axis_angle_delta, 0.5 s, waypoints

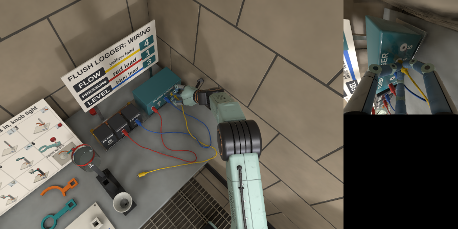R 622 -381 66, 79 13 -60, -61 26 -75, 6, tips 0 -6 142, 13 6 145, -12 6 145. Base. Camera 200 61 995, 34 -33 -88, -72 -70 -1

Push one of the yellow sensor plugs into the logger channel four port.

position: 0.9 0.0 -0.1; rotation: 0.14 -0.78 -0.61 0.6; gripper: 0.0; thumb: 0.0 0.4 -0.3; index: -2.1 -0.9 -1.2; middle: 2.1 -0.8 -1.3
